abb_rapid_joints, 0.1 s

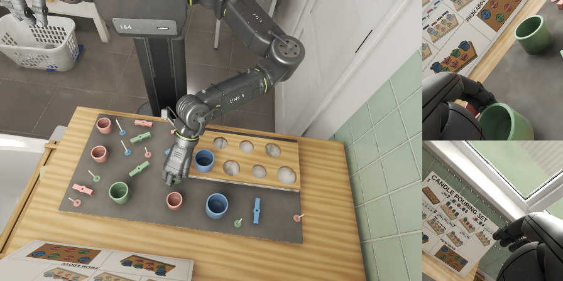R joints 162 5 -125 71 123 -81 62, 492 -25 508, 10 -6 -99, 97 -23 11, 81, tips 13 -10 103, 18 89 104, 3 90 105, -11 90 102, -24 88 86. L joints 78 42 -87 103 56 -59 44, 565 101 62, 0 0 -100, -91 42 0, 44, tips 13 -11 104, 20 -67 105, 5 -67 105, -8 -34 53, -17 -32 48. Torso joints 705. Base. Camera 822 157 713, -48 7 -87, 3 100 6
T_ROB_R: MoveAbsJ [161.7,4.8,-125.5,71.5,123.0,-81.2,61.6], vmax, fine, tool0;
T_ROB_R: g_MoveTo 80.6;
T_ROB_R: Set_thumb [12.6,-10.3,103.3];
T_ROB_R: Set_index [17.7,89.0,104.3];
T_ROB_R: Set_middle [3.3,89.5,105.3];
T_ROB_R: Set_ring [-10.5,89.9,102.2];
T_ROB_R: Set_little [-23.7,87.9,85.7];
T_ROB_L: MoveAbsJ [78.4,41.9,-86.7,103.1,55.7,-58.6,43.9], vmax, fine, tool0;
T_ROB_L: g_MoveTo 43.5;
T_ROB_L: Set_thumb [12.9,-10.9,104.5];
T_ROB_L: Set_index [19.9,-67.0,105.2];
T_ROB_L: Set_middle [5.2,-67.1,104.8];
T_ROB_L: Set_ring [-8.4,-33.9,52.7];
T_ROB_L: Set_little [-17.5,-32.5,47.8];
Set_torso [704.6];
Set_base [0.0,0.0,0.0];

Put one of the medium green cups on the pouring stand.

T_ROB_L: MoveAbsJ [83.7,44.4,-83.3,105.4,62.5,-64.1,41.2], vmax, fine, tool0;
T_ROB_L: g_MoveTo 28.5;
T_ROB_L: Set_thumb [15.8,-44.6,95.4];
T_ROB_L: Set_index [18.0,-50.0,102.2];
T_ROB_L: Set_middle [5.1,-49.1,99.8];
T_ROB_L: Set_ring [-8.4,-34.0,51.0];
T_ROB_L: Set_little [-16.6,-32.5,46.3];
Set_base [0.0,0.2,0.0];
